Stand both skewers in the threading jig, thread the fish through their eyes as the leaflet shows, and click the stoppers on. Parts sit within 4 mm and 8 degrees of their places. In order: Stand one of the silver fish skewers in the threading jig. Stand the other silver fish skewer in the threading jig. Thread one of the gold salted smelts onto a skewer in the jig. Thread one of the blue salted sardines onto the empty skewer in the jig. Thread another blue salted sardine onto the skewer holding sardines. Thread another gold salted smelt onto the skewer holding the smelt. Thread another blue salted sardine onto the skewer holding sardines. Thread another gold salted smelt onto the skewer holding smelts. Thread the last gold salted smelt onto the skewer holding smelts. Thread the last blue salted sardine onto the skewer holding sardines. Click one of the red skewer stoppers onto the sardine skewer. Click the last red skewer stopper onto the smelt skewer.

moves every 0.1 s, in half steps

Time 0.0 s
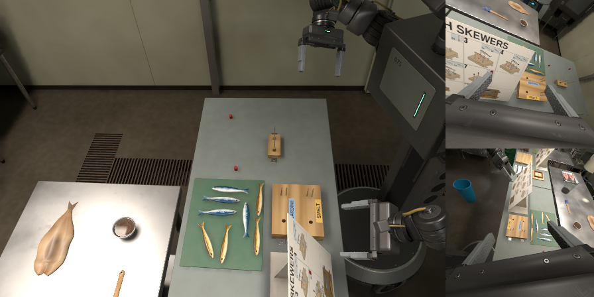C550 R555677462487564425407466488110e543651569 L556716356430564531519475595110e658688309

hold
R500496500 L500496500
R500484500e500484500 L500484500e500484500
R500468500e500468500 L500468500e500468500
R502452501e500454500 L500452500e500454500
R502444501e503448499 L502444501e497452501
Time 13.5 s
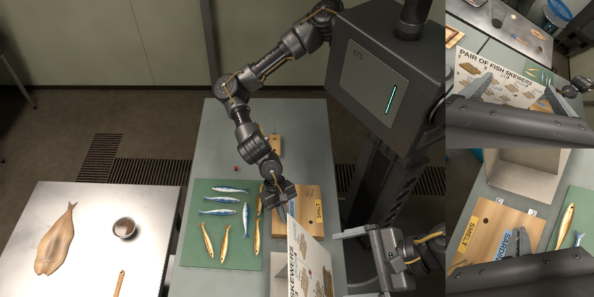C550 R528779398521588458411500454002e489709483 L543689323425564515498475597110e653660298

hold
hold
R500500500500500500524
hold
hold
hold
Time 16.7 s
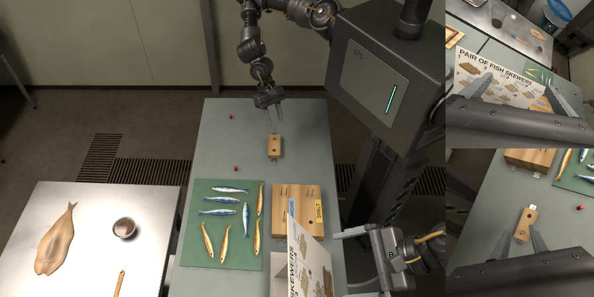C550 R529761494521588458411500455038e512676580 L543689323425564515498475597110e653660298

hold
hold
hold
R500520500
R501542498
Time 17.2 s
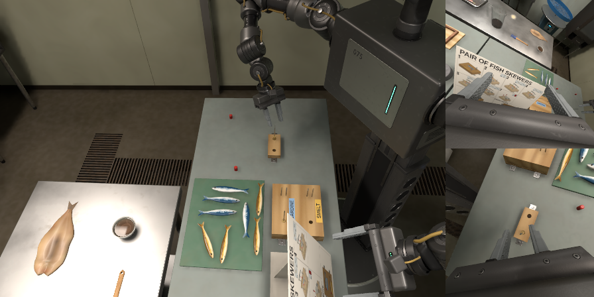C550 R529762493521588458411500455038e512677580 L543689323425564515498475597110e653660298

R501566498
R503574499e490536482
R503568499
R500548500
R499528502
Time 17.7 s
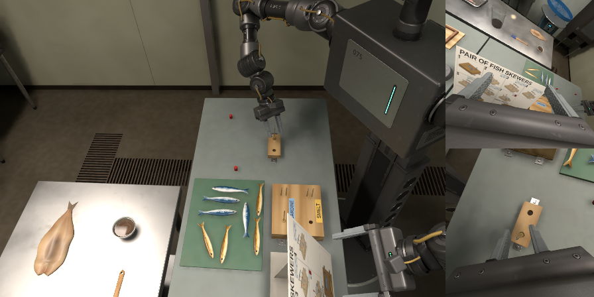C550 R529778493522588458411500454038e510685576 L543689323425564515498475597110e652660298

R500514500
hold
hold
hold
R500500500500498500462
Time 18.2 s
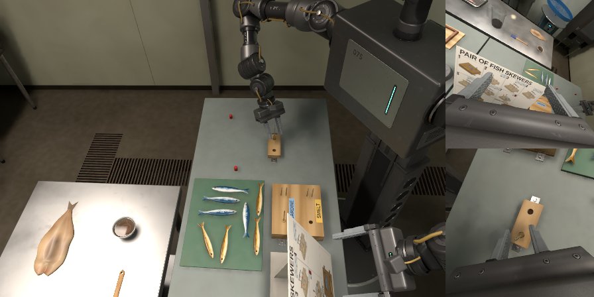C550 R529779493521588458411500455038e510686576 L543689323425564515498475597110e652660298

hold
hold
hold
hold
hold
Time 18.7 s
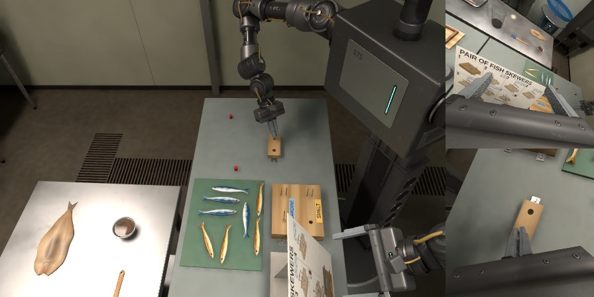C550 R529779493522588458411500454002e510686576 L543689323425564515498475597110e652660298

hold
hold
R500480500
R502460494
R507446467
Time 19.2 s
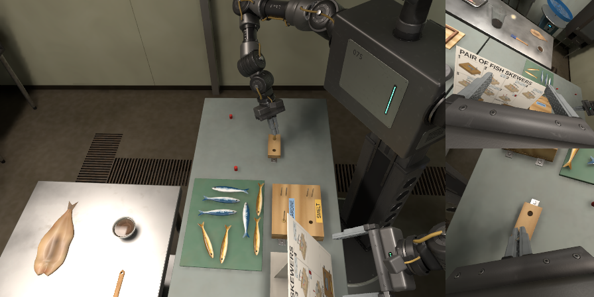C550 R529776493522588458411500454002e510684576 L543689323425564515498475597110e652660298

R513448435
R517464407
R519484393
R523498386
R523500384500502500500e433560360
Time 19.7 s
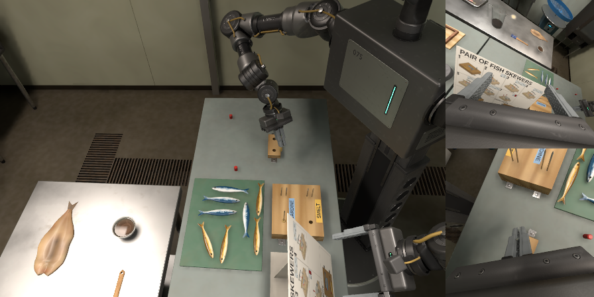C550 R533769469522588458411500454002e497695558 L543689323425564514497475597110e652660298

R522500388e442546353
R522500388
R525500388
R523500386502500501500
R523500386
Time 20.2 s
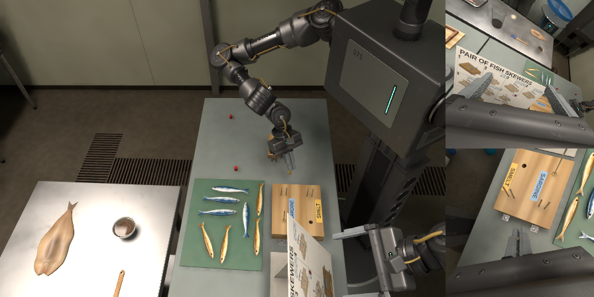C550 R539769441522588458411500454002e486705522 L543689323425564514497475597110e652660298

R522500388
R524500389
R523498386
R523500391e515498384
R521500397
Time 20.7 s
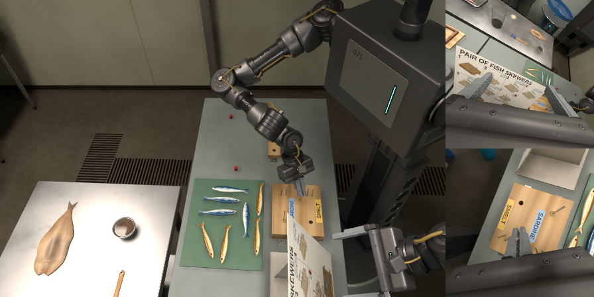C550 R544769413521589459411500454002e487707490 L543689323425564514497475597110e652660298

R515498417
R512498441
R505498470
hold
hold
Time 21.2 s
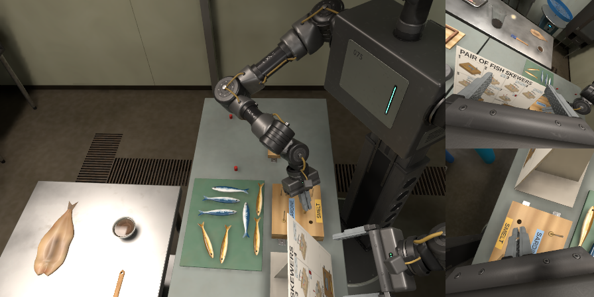C550 R546769403521589459411500455002e490706477 L543689323425564515498475597110e652660298

hold
R500500500
hold
hold
hold
hold
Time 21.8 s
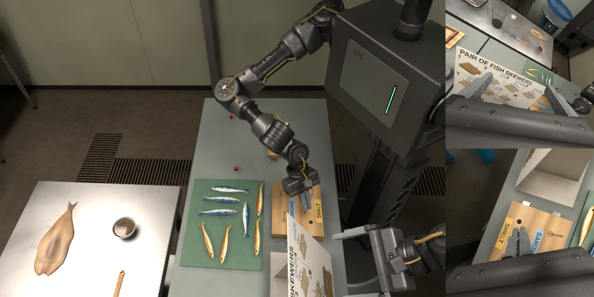C550 R546769403521589459411500455002e490706477 L543689323425564515498475597110e652660298

R510504485
R520508470
R526510460
R521510464
R512508477
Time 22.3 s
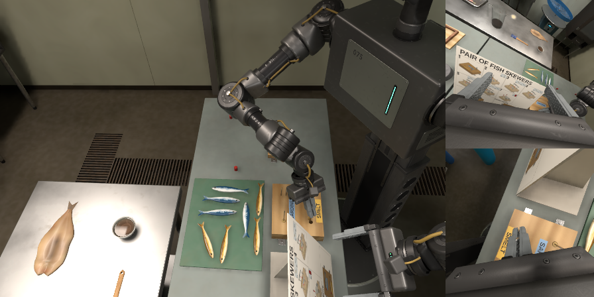C550 R550771396521589459411500454002e493708471 L543689322425564515498475597110e652660298

R505508492
R500510500
R499512502
R499510502
R500504500
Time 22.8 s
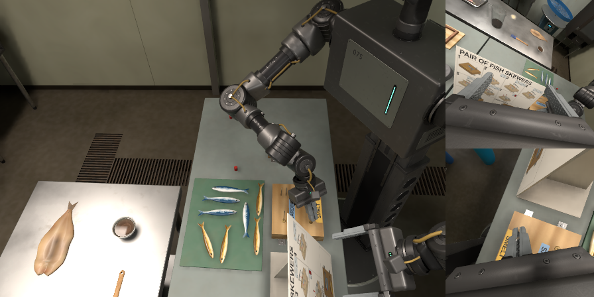C550 R550773395521588459411500454002e495709470 L543689323425564515498475597110e652660298

hold
hold
hold
R500512500
R500526500
R500534500
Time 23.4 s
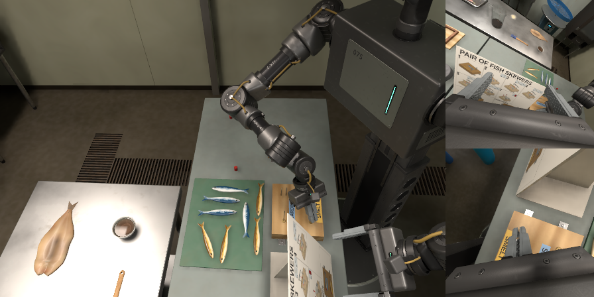C550 R550776395521589459411500454002e495711471 L543689323425564515498475597110e652660298

R499530502
R499518502
hold
hold
hold
R500502500500500500524
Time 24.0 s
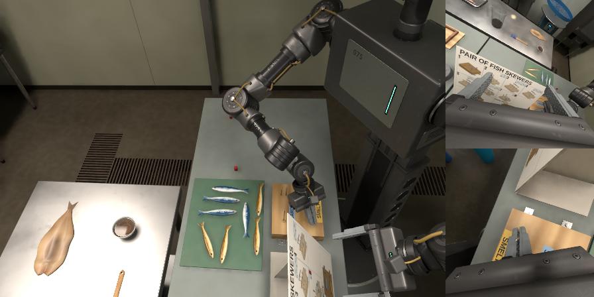C550 R550779395521588459411500455002e496713472 L543689323425564515498475597110e652660298

hold
hold
hold
hold
hold
R500496500
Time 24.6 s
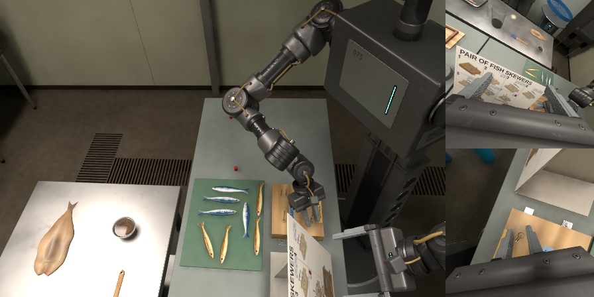C550 R550780395521588459411500455026e496713473 L543689323425564515498475597110e652660298

R499482502
R496468507498504499509
R482466531498512499500
R464476560500522500500
R441488574500530500500
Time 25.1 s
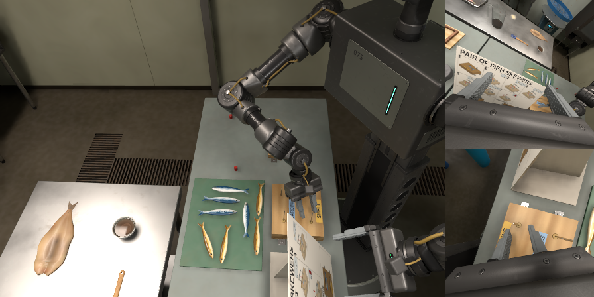C550 R546774403517588456407500464035e493711477 L543689322425564515498475597110e652660298

R427498569500536500500
R417504556500536500500
R410504544500536500500
R402506534500536500500
R402506530500536500500
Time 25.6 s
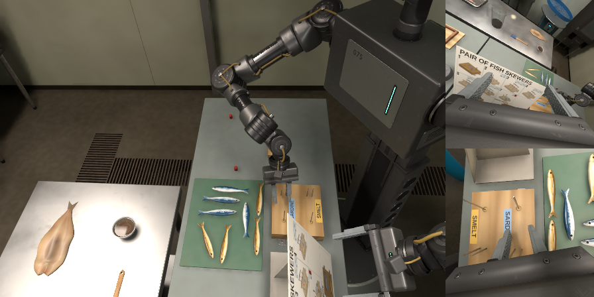C550 R524774415503588453400500494035e487709498 L543689322425564515498475597110e653660298

R402504527500536500500
R411504528500532500500
R432510520499524502500
R459514512499514502500
R482512505500508500500
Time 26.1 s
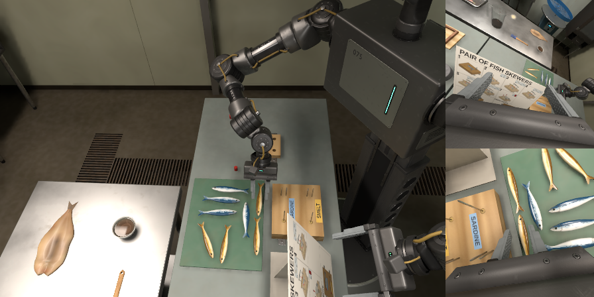C550 R508776420494588453401500513035e486708510 L543689323425564515498475597110e653660298

hold
hold
hold
hold
R501524498
R500546496499498502500
